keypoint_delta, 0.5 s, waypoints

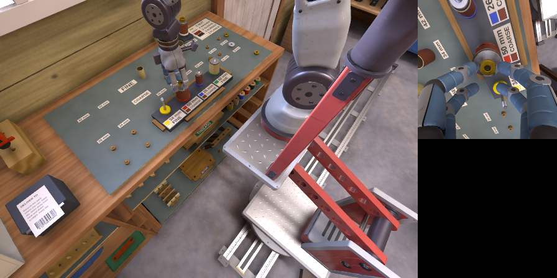R -113 507 516, 0 100 0, 47 -1 -88, 29, tips 19 -22 147, 18 23 147, -18 21 146, -18 -22 147. Base. Camera 1444, 1 87 49, 100 -1 0

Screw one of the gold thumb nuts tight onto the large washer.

R507500491477501482526501520t500501499i500500500m500500500r500500500 B500500500
